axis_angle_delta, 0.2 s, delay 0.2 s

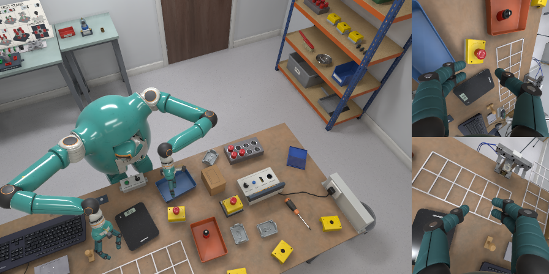R 499 -358 242, 56 -15 -82, 9 -97 24, 40, tips 0 -29 146, 12 28 147, -12 28 147. L 443 21 208, 37 -22 -90, 73 -53 43, 52, tips 0 35 145, 12 -34 146, -12 -34 147. Base. Camera 1026 -319 1564, -42 41 -81, 69 72 1

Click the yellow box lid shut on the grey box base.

right position: 0.0 0.0 0.0; rotation: -0.48 0.73 -0.48 0.1; gripper: 4.0; thumb: 0.0 0.0 0.0; index: 0.0 0.0 0.0; middle: 0.0 -0.1 0.0
left position: -1.0 0.6 1.2; rotation: -0.60 -0.80 -0.01 4.9; gripper: 5.3; thumb: 0.0 0.0 0.0; index: 0.0 0.0 0.0; middle: 0.0 0.0 0.0
base: 0.0 0.0 0.0
